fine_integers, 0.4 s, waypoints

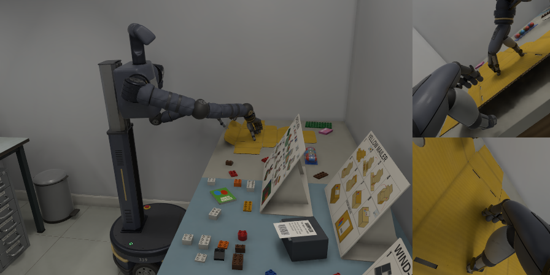R 652 107 14, 23 -1 -97, 17 99 2, 92, tips 8 -9 123, 19 102 125, 3 95 125, -12 99 122, -28 99 105. L 501 240 57, 56 -19 -81, -77 27 -59, 72, tips 15 -4 124, 21 -90 125, 4 -91 125, -12 -91 122, -28 -92 108. Base. Camera 550 -1775 726, -9 93 -36, 100 8 -5
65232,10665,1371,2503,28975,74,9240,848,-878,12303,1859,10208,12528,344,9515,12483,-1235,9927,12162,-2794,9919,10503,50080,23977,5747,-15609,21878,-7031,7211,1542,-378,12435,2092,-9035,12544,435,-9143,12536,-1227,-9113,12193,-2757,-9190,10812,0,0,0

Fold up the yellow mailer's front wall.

65222,10162,-1549,2434,29231,-171,7734,1544,1511,12603,2059,9308,12728,357,9290,12590,-1241,9958,12167,-2779,9877,10472,53750,23546,5330,-15394,21945,-7191,5775,1540,-970,12473,2090,-8651,12510,435,-8643,12536,-1227,-8713,12193,-2757,-8890,10912,1,2,2
